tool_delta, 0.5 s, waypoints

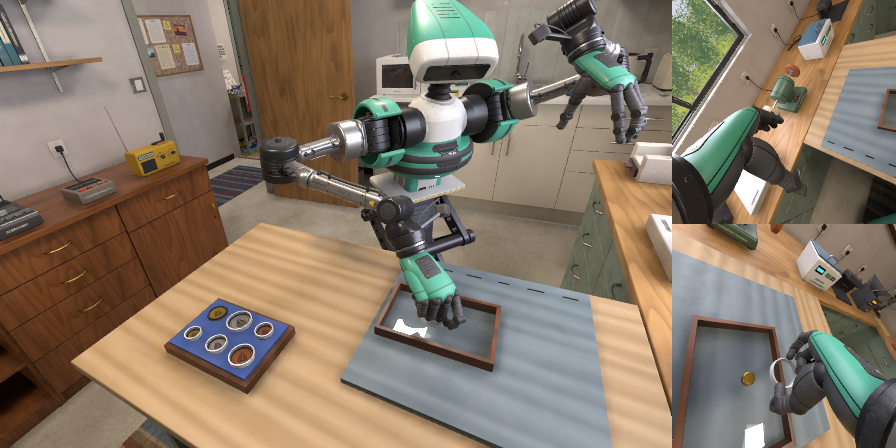R 152 488 470, 0 100 0, 48 0 -88, 26, tips 16 19 107, 16 74 108, 6 45 63, -10 42 56, -22 41 51. L 478 201 654, 0 100 0, -40 0 92, 96, tips 15 12 123, 21 -106 124, 4 -106 125, -13 -107 122, -28 -104 102. Base. Camera 564, -4 49 87, 100 8 0

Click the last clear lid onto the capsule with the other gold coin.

R350375497501500500485t500506498i501494498m500500500r500500500l501500501 L500500500500500500500 B500500500
